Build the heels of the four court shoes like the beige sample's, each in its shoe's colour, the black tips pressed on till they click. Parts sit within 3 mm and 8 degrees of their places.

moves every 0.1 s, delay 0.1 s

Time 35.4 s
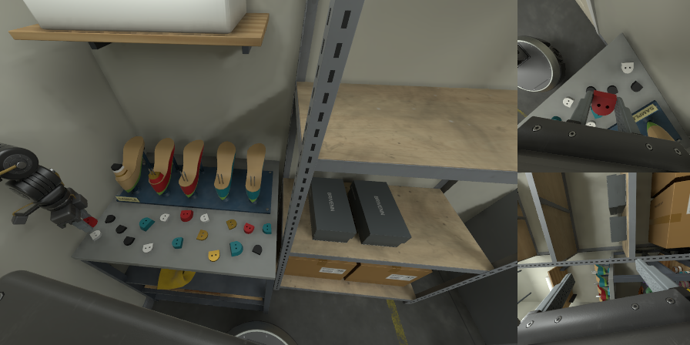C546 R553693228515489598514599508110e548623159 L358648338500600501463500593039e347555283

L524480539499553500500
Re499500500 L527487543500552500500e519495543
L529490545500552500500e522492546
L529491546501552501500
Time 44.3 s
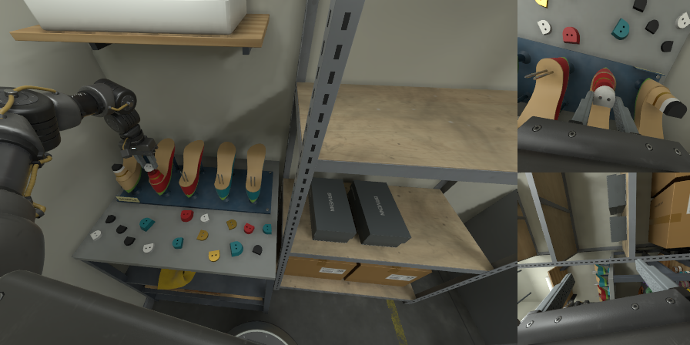C546 R553693228515490598514599508110e548623159 L393640392500600500400500510036e388551334

hold
L501500500
hold
hold
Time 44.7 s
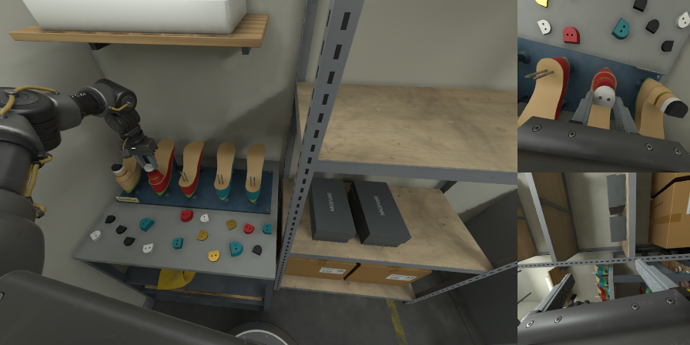C546 R553693228515490598514599508110e548623159 L393640392500600500400500510036e388551334

hold
L500502501500502500500
L500505500500504500500
L500508500
L501510500
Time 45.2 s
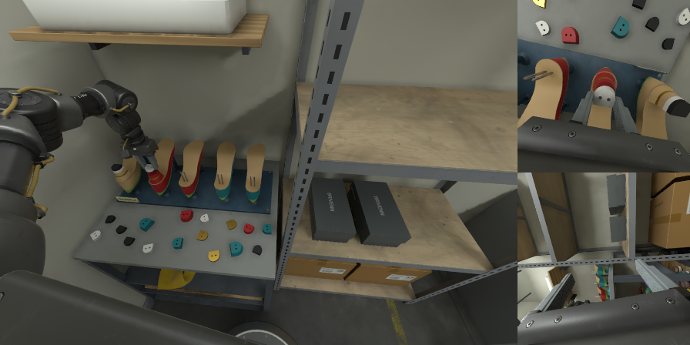C546 R553693228515490598514599508110e548623159 L393641392500600500401500513036e389551334

L501512500
L501512500
L500508500
hold
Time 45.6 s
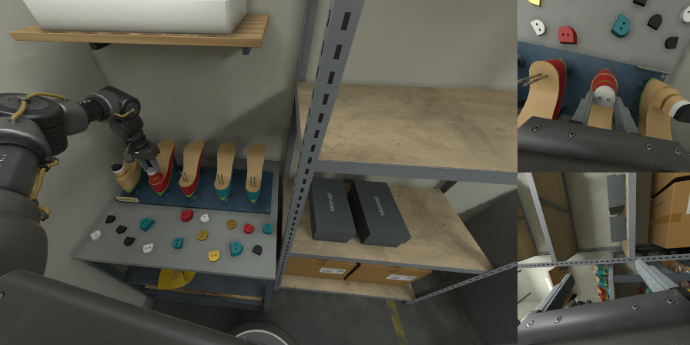C546 R553693228515490598514599508110e548623159 L393646392500600500401500513036e389554334

hold
L500501500500500500513
hold
hold
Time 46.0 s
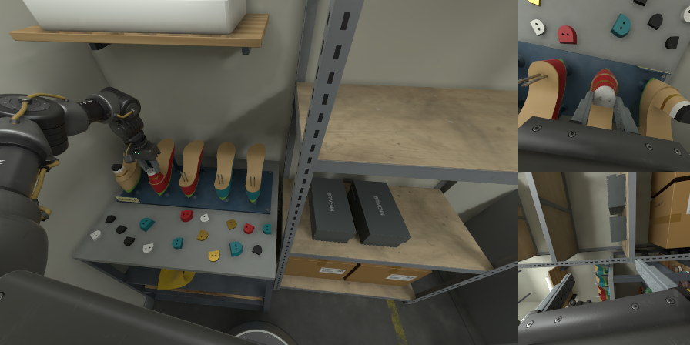C546 R553693228515490598514599508110e548623159 L393646392500600500401500513049e389554334

hold
L500500500
hold
hold
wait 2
